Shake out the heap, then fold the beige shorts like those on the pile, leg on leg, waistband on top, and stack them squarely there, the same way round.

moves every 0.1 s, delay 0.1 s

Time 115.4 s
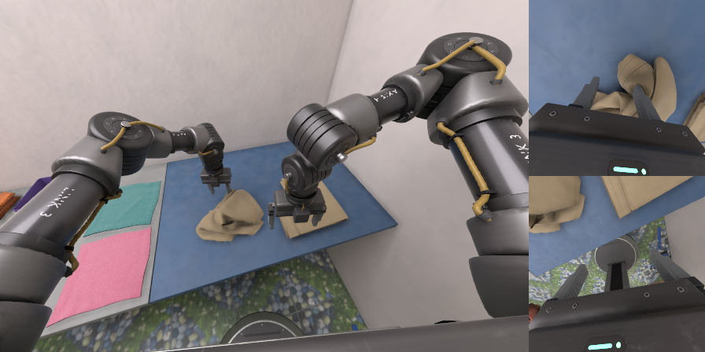C546 R522615313500600500600500508110e577525330 L454655374500600500600500496060e429556324

L505503507500517500500e511511500
L505502506500515500500
L503500505500510500500
L502501502500507500500
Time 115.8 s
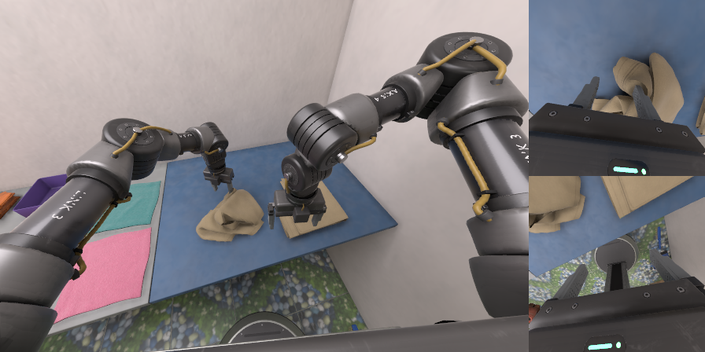C546 R522614313500600500600500508110e577525330 L456655376500600500597500478060e432558324

hold
hold
hold
L500500500500500500500
L500500500500500500492
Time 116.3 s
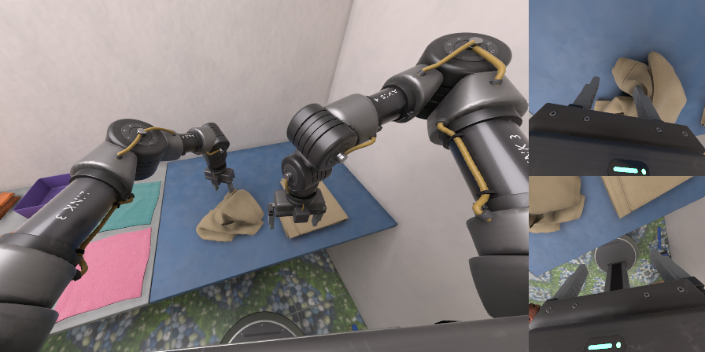C546 R522614313500600500600500508110e577525330 L456655377500600500596500473060e434558325

L499499500500498500500
L497498499500495500500
L495497497500491500500
L493496496500488500500
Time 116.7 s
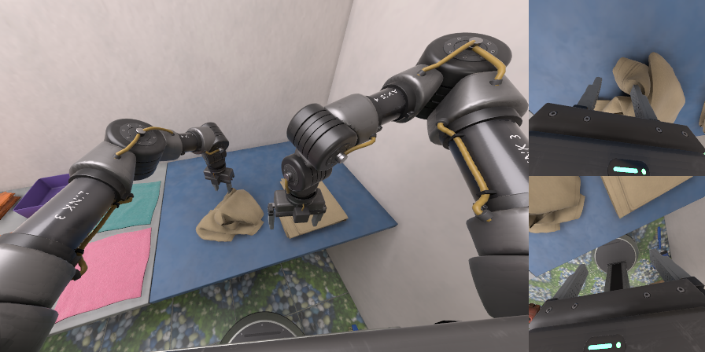C546 R522614313500600500600500508110e577525330 L456655377500600500597500477052e433558325

L491496495500484500500
L490495494500481500500
L490495493500479500500
L490496493500479500500
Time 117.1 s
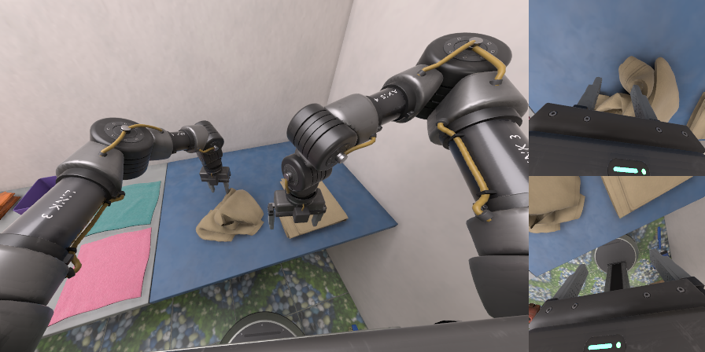C546 R522614313500600500600500508110e577525330 L452653375500600500600500499052e428557324

L491497493500479500500
L492498492499480500500
L492498492499480501500
L493499492500480501500
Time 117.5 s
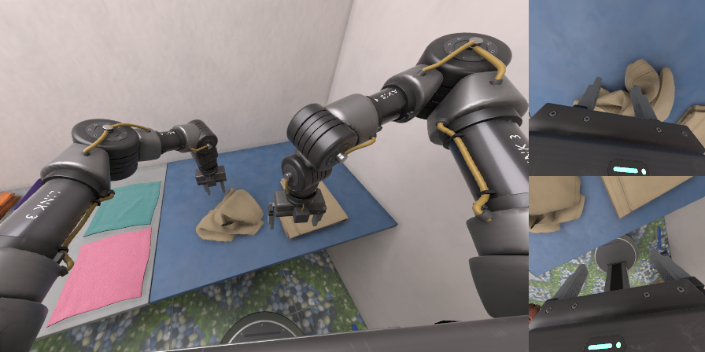C546 R522614313500600500600500508110e577525330 L449652372500600500596500527052e421557323

L494500491500479500500
L494500491500479500500
L495501491500479500500
L495502490500479500500
